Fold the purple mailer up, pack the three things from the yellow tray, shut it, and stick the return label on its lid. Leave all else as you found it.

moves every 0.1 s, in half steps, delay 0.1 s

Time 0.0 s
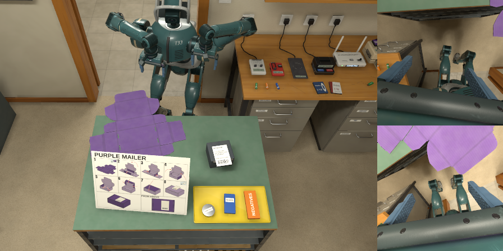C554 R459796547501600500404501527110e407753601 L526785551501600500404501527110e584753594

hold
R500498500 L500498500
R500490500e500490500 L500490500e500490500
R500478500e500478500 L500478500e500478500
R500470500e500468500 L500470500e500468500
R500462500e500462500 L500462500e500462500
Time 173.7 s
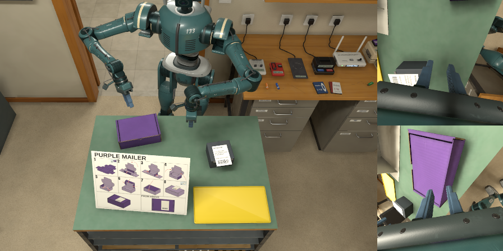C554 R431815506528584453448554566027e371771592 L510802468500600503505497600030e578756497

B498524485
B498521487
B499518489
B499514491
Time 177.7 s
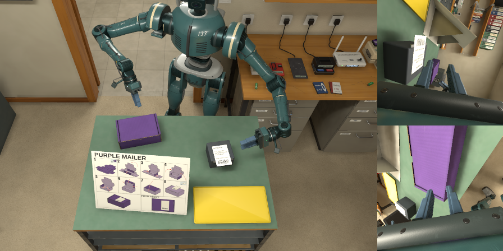C554 R441815507525584451453554569027e386771597 L571810442408525470475403495030e623797532

L523498496502492503500
hold
L502500499
hold
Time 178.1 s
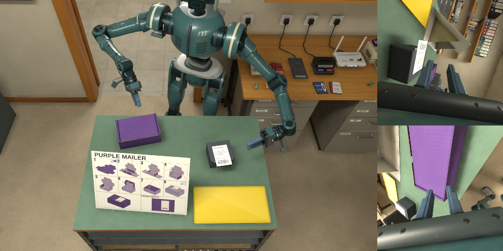C554 R441815507525584451453554569027e386771597 L577809441410524465477403491030e624796534

hold
L491536489498498508500
L482572478494496517497
L473586474492494518500
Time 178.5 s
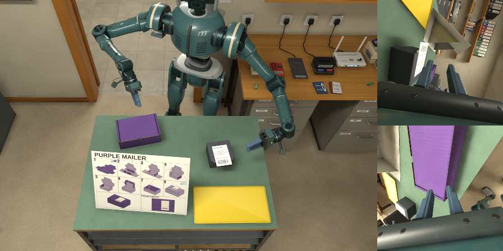C554 R441815507525584451453554569027e386771597 L576815439409520464482402492030e622798534

L470576473493494516500
L461554477494498510500
L455530478498498504497
L453516479
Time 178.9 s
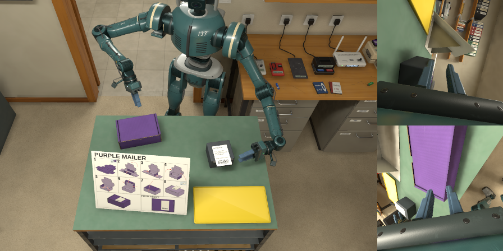C554 R441815507525584451453554569027e386771597 L568829434408508461492400497024e609808528

L457508481
L459504482
L464502482
L478502490
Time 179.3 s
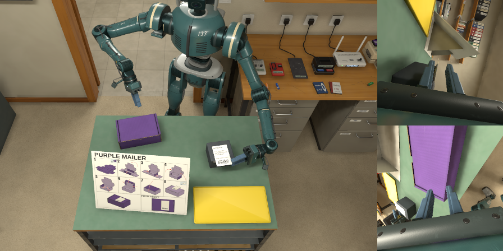C554 R441815507525584451453554569027e386771597 L558831430409509460492400497024e603809525

L494500497
hold
L500500500500500500476
hold
hold
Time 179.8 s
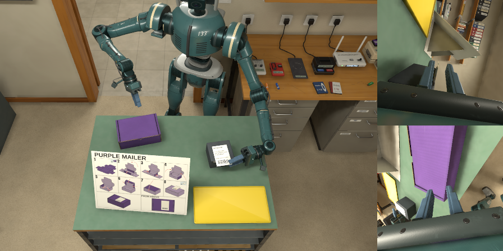C554 R441815507525584451453554569027e386771597 L557831429409509460492400496017e601809523

hold
hold
hold
hold
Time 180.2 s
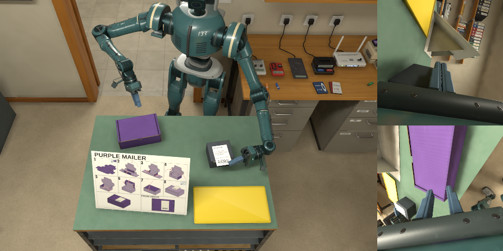C554 R441815507525584451453554569027e386771597 L557831429409509460492400496000e601809523

hold
L499486503e512494505
L499470505e519494509
L497458511e524496514
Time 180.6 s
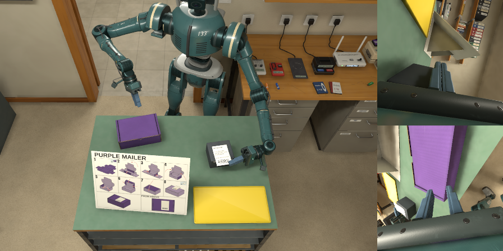C554 R441815507525584451453554569027e386771597 L557830429409509460492400497000e602809524

L498446513
L497430515500502500500
L497422515
L499446510
